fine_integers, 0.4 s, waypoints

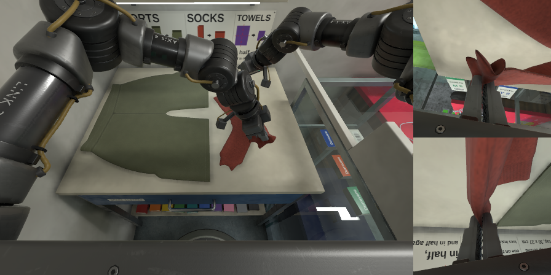R 752 -150 257, 47 28 -84, -50 86 0, 4. L 447 -182 257, -5 -54 -84, 100 -9 0, 4. Base. Head 0 54. Camera 123 0 701, 58 0 -81, 0 -100 0
75214,-15009,25686,-6734,24852,1992,395,44667,-18175,25662,19898,18103,-5905,407,0,0,0,5,9510

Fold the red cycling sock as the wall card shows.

74712,-11509,23186,-6731,24883,1982,537,45165,-13675,23162,19918,18092,-5881,582,-27,0,5,134,9458
